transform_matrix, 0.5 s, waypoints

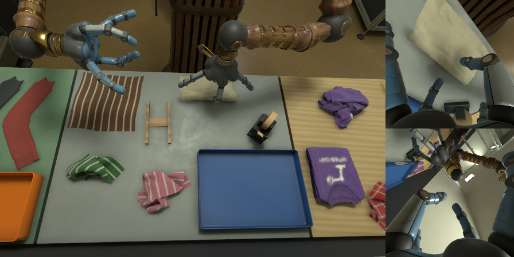R 457 -264 330, 1 100 0, -1 0 100, 25, tips 0 -23 179, 139 0 161, 0 22 179, -139 0 161. L 415 25 71, 0 0 -100, -100 1 0, 68, tips 0 47 179, 146 0 157, 0 -40 179, -145 0 158. Base. Camera 890 -125 800, -37 7 -93, 1 100 7
right matrix: -1.000 -0.006 0.005 0.457 0.005 -0.001 1.000 -0.264 -0.006 1.000 0.001 0.330; gripper: 0.025; thumb: 0.000 -0.023 0.179; index: 0.139 0.000 0.161; middle: 0.000 0.022 0.179; ring: -0.139 0.000 0.161
left matrix: -0.005 -1.000 -0.002 0.415 -1.000 0.005 0.000 0.025 0.000 0.002 -1.000 0.071; gripper: 0.068; thumb: 0.000 0.047 0.179; index: 0.146 0.000 0.157; middle: 0.000 -0.040 0.179; ring: -0.145 0.000 0.158
base: 0.000 0.000 0.000

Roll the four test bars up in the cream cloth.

right index: 0.140 0.000 0.160; ring: -0.140 0.000 0.160
left gripper: 0.052; thumb: 0.000 0.036 0.179; index: 0.146 0.000 0.158; middle: 0.000 -0.035 0.179; ring: -0.146 0.000 0.158
